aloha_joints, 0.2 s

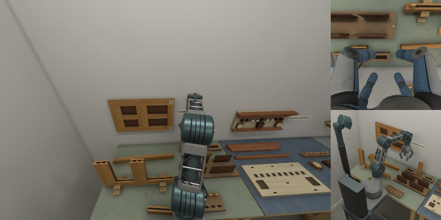R joints -24 39 12 92 0 76 -60, 573 -27 254, -1 0 -100, 70 71 0, 68, tips 0 -43 157, 44 0 158, 0 44 157, -44 0 157. Torso joints 589. Base. Camera 30 158 785, 85 -5 -52, -5 -100 0
[-0.420, 0.676, 0.208, 1.609, 0.002, 1.333, -1.050, 0.42, 0.000, -0.043, 0.157, 0.044, 0.000, 0.158, 0.000, 0.044, 0.157, -0.044, 0.000, 0.157, 0.589, 0.000, 0.000, 0.000]

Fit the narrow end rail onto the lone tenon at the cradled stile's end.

[-0.316, 0.636, 0.313, 1.488, 0.009, 1.342, -1.118, 0.42, 0.000, -0.043, 0.157, 0.044, 0.000, 0.158, 0.000, 0.043, 0.157, -0.043, 0.000, 0.157, 0.589, 0.000, 0.000, 0.000]
